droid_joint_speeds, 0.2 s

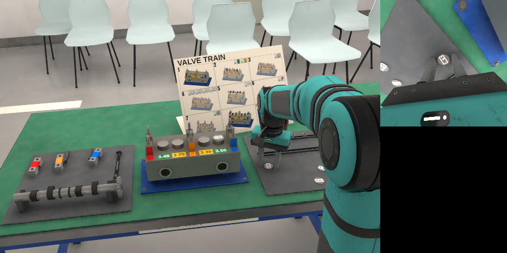R joints -1 -1 118 0 63 25, 611 9 798, 0 0 -100, 41 91 0, 38. Camera -269 224 1500, 85 3 -53, 0 -100 -5

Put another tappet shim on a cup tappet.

[0.00, 0.00, 0.00, 0.00, 0.01, -0.02, 1.00]
